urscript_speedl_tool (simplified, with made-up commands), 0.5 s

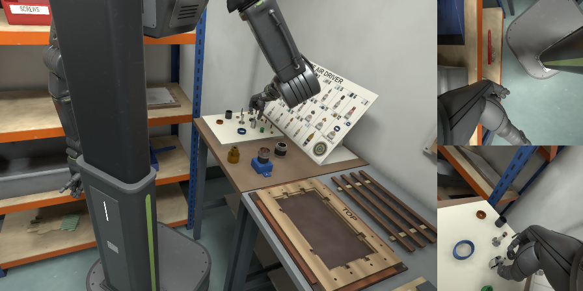R 198 500 1011, -1 100 0, -52 0 85, 19, tips 13 17 105, 13 62 105, 5 36 62, -9 34 55, -18 33 50. L -480 750 745, -36 58 -73, -12 -81 -58, 81, tips 13 10 103, 18 -89 104, 3 -90 105, -11 -90 102, -24 -88 86. Base. Camera 1375, 5 55 83, 100 -9 0

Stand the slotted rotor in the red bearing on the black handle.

right: speedl(in_tool([0.000, -0.001, 0.048, 0.01, -0.01, -0.02]), a=5)
right: rq_move(193)
right: set_thumb([0.000, 0.000, 0.000])
right: set_index([0.000, 0.000, 0.000])
right: set_middle([0.000, 0.000, 0.000])
right: set_ring([0.000, 0.000, 0.000])
right: set_little([0.000, 0.000, 0.000])
left: speedl(in_tool([0.000, 0.000, 0.000, 0.00, 0.00, 0.00]), a=5)
left: rq_move(0)
left: set_thumb([0.000, 0.000, 0.000])
left: set_index([0.000, 0.000, 0.000])
left: set_middle([0.000, 0.000, 0.000])
left: set_ring([0.000, 0.000, 0.000])
left: set_little([0.000, 0.000, 0.000])
set_base([0.000, 0.000, 0.000])
